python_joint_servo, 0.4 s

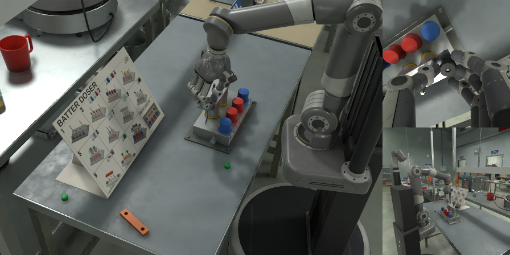R joints 13 -10 12 118 -18 80 -66, 438 18 987, 7 4 -100, 76 65 8, 26, tips 0 -23 176, 30 17 176, 0 27 178, -30 15 176. Torso joints 574. Base. Camera 371 1246 2017, 7 -72 -69, -99 -13 3
arm.servo_j([0.223, -0.176, 0.214, 2.061, -0.317, 1.401, -1.147])
arm.gripper.move(0.026)
arm.move_thumb(0.000, -0.023, 0.176)
arm.move_index(0.030, 0.017, 0.176)
arm.move_middle(0.000, 0.027, 0.178)
arm.move_ring(-0.030, 0.015, 0.176)
torso.move(0.574)
base.move(0.000, 0.000, 0.000)

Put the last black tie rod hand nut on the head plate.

arm.servo_j([0.260, -0.186, 0.272, 2.070, -0.335, 1.386, -0.690])
arm.gripper.move(0.011)
arm.move_thumb(0.000, -0.017, 0.174)
arm.move_middle(0.000, 0.015, 0.175)
